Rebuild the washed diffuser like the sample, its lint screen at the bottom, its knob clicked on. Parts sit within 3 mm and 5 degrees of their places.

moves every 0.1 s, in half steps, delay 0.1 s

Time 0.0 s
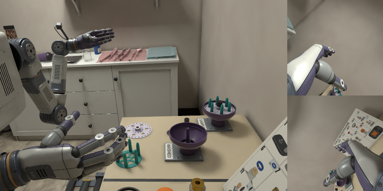C525 R474556343555485582584506445096t515488623i521606624m504606625r487607622l472604602e369621317 L452541517587490452453514413096t515512623i521394624m504394625r487393622l472396602e385624484

hold
Lm500502500
Li498500500m500519499r500511501l500502501
Li496500500m500544485r500542494l502524507
Li495500500m502556462r502564467l506554496
Lm502542456r503552448l507562468
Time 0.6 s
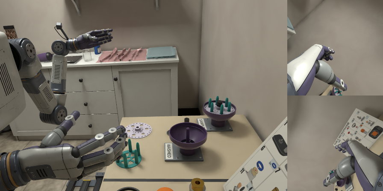C525 R474556343555485582584506445096t515488623i521606624m504606625r487607622l472604602e369621317 L452541517587490452453514413081t515512623i517394624m504438610r488436614l474422609e385624484

Li498500500m502519468r502525456l504539454
Ll502512462
Lm500501494r500500495l500500484
Lt500499500i500501500m500500495r500499495l501499494
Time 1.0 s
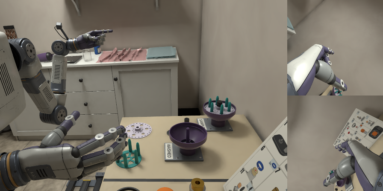C525 R474556343555485582584506445096t515488623i521606624m504606625r487607622l472604602e369621317 L452541517587490452453514413072t515512623i516395624m506457578r490461571l479461562e385624484

L511502490504502502500t500489501i499511501
L530506474508506506500t500486501i500512501
L552518456515510509500t500485501i500515501
L565532440522512515500t500487500i500513500
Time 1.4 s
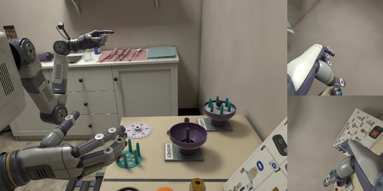C525 R474556343555485582584506445096t515488623i521606624m504606625r487607622l472604602e369621317 L458543512585496448449517416052t515499624i515408625m506457574r490460567l479461559e386624484

L568542435525514516500t500487500i500513500
L565548436529518518500t500487500i500512500
L563550441531518519500t500488500i500511500
L558550446530518521500t500491500i500505500
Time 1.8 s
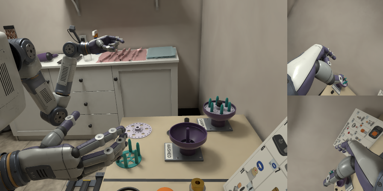C525 R474556343555485582584506445096t515488623i521606624m504606625r487607622l472604602e369621317 L472553498578518440437526427029t515484624i515424625m506457574r490460567l479461559e385624485

L555550448528518520500t500498500i500504500
L551550451529518518500t500498500e514490526
L551548453529518518500t500497499i500506499r500500499e520488529
L550546455531518519500t501483496i502518496m500500498r500500497l500500498e523482535
